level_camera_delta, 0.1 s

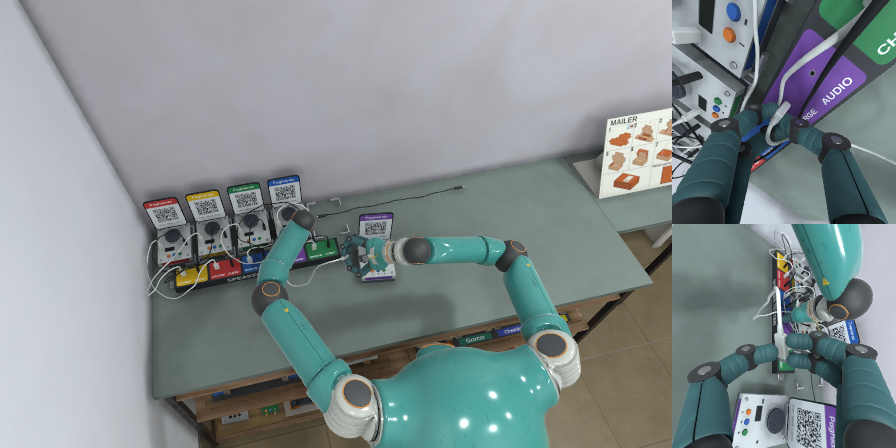R 12 1142 729, -79 55 29, -18 -64 74, 7, tips 0 -14 130, 12 10 131, -12 10 131. L -195 1328 859, -37 92 12, 63 34 -70, 0, tips 0 2 143, 12 -13 148, -12 2 143. Base. Camera 1388, -1 80 59, 100 1 0

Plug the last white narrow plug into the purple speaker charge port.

R499501501500500500493t500506496i500496498m500497499 L500513497498500500500t500476483i500530485m500515490 B500500500
